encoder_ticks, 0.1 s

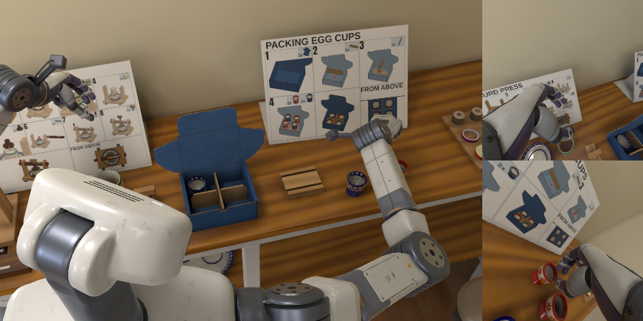R joints 43 49 -34 69 19 -54 32, 687 -555 91, 13 -32 -94, 91 -33 25, 13, tips 15 33 124, 23 61 125, 6 61 125, -10 40 66, -21 39 60. L joints 69 42 -46 96 60 -76 63, 657 169 314, 9 -49 -87, -98 -18 0, 50, tips 15 -14 125, 24 -79 126, 6 -79 125, -10 -40 66, -22 -40 60. Torso joints 682. Base. Camera -213 -158 1065, 67 -1 -74, -6 -100 -3
2534,2606,1662,2828,2264,1432,2415,13,15,33,124,23,61,125,6,61,125,-10,40,66,-21,39,60,2833,2522,1521,3139,2730,1179,2759,50,15,-14,125,24,-79,126,6,-79,125,-10,-40,66,-22,-40,60,682,0,0,2048

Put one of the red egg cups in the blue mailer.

2518,2586,1659,2798,2240,1466,2430,18,15,30,124,23,64,125,6,63,125,-10,40,66,-21,39,60,2833,2522,1521,3140,2729,1180,2760,50,15,-14,124,24,-78,125,6,-79,125,-10,-40,67,-21,-39,60,682,0,0,2048
